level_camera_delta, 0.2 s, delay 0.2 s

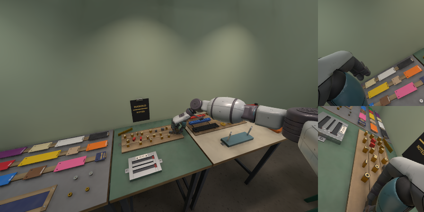R 140 563 615, -5 100 -1, -100 -5 2, 4, tips 21 40 154, 24 75 155, 9 55 93. L -508 119 182, 0 100 0, 35 0 -94, 119, tips 22 14 152, 30 -130 154, 6 -130 154. Camera 597, 0 48 88, 100 0 0

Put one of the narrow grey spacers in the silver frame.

R498474498500501499497t500502499i500498499m500500496 L500500500
